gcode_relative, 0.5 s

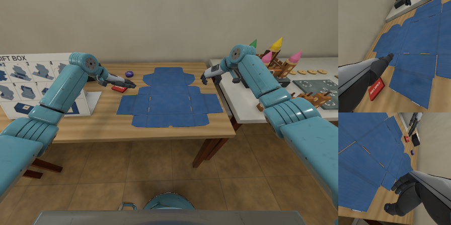R 709 -238 889, 32 -28 -90, 34 92 -17, 40, tips 15 20 124, 21 74 125, 4 74 125. L 618 259 874, -14 10 -98, -82 54 17, 29, tips 56 -104 74, 27 -143 97, 4 -153 102. Base. Head 0 52. Camera 166 0 1301, 62 0 -78, 0 -100 0

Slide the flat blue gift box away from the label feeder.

T1 G91 G1 X7.0 Y2.0 Z-1.8 A-0.6 B-0.3 C1.4 S40.3
